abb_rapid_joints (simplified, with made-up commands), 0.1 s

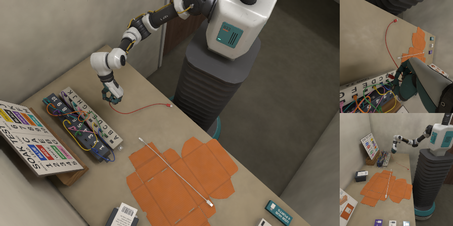R joints 10 43 109 66 -91 -105, 456 -362 999, 57 -15 -81, -30 88 -38, 0, tips 18 38 106, 20 52 108, 6 45 66, -10 42 58, -22 41 53. Torso joints 458. Base. Camera 819 22 2041, -40 -10 -91, -46 88 11
MoveAbsJ [10.2,43.2,109.4,66.1,-90.9,-105.0], v10, fine, tool0;
g_MoveTo 0.0;
Set_thumb [17.7,38.3,106.3];
Set_index [19.6,52.4,108.2];
Set_middle [6.5,44.7,65.6];
Set_ring [-9.7,41.7,58.0];
Set_little [-21.8,40.6,53.1];
Set_torso [457.8];
Set_base [0.0,0.0,0.0];

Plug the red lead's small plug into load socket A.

MoveAbsJ [14.4,34.5,110.6,57.8,-88.4,-100.8], v400, fine, tool0;
Set_thumb [17.7,42.2,104.3];
Set_index [20.1,48.5,106.1];
Set_middle [6.5,44.7,65.7];
Set_ring [-9.9,41.9,58.4];
Set_little [-21.5,40.6,53.3];
Set_base [0.0,0.1,0.0];
